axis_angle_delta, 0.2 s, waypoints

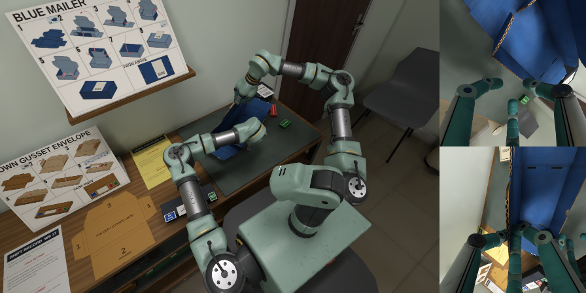R 595 -204 240, 37 20 -91, -93 11 -36, 7, tips 0 -11 146, 14 -5 146, 8 1 140. L 466 -203 115, 43 -39 -82, 90 20 38, 38, tips 0 27 146, 23 -14 147, -23 -14 146. Base. Camera -42 234 862, 57 -29 -77, -52 -85 -6

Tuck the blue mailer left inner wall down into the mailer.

right position: -0.1 0.2 -0.4; rotation: -0.13 0.89 0.44 0.8; gripper: 4.2; thumb: 0.0 3.0 -2.2; index: -4.2 -1.2 -3.6; middle: 2.1 -1.8 -2.7
left position: 1.3 -1.4 -2.4; rotation: 0.00 0.25 0.97 6.6; gripper: 3.9; thumb: 0.0 0.0 0.0; index: 0.0 0.0 0.0; middle: 0.0 0.0 0.0
base: 0.0 0.0 0.0
